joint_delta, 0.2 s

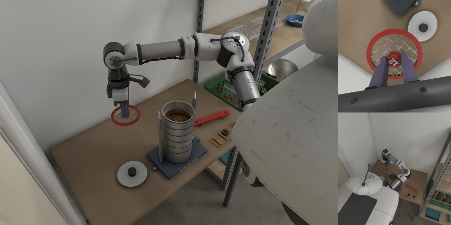R joints 37 110 -86 101 -69 90 5, 716 137 230, -1 1 -100, -86 52 1, 24. Torso joints 677. Base. Camera 115 394 809, 58 -44 -68, -62 -79 -2

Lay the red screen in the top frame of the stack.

R556502566522519554488476 B500500500
